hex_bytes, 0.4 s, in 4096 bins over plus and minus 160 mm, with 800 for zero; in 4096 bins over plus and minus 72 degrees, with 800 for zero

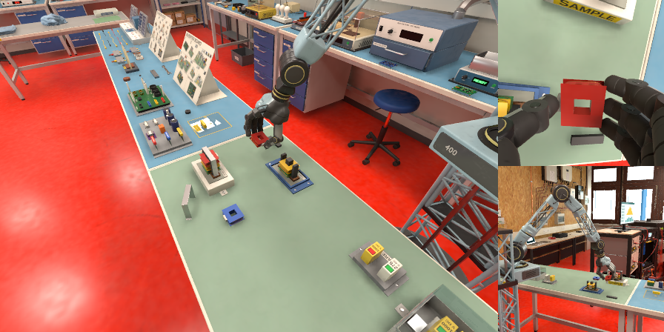R 29 532 733, -33 94 10, -58 -28 77, 52, tips 0 -39 176, 30 36 178, 0 36 178, -30 36 178. Base. Camera 653, -2 68 73, 100 3 0

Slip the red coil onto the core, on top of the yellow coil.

79151B6828627FB423C1B800800800800800800800800800800800800800800800
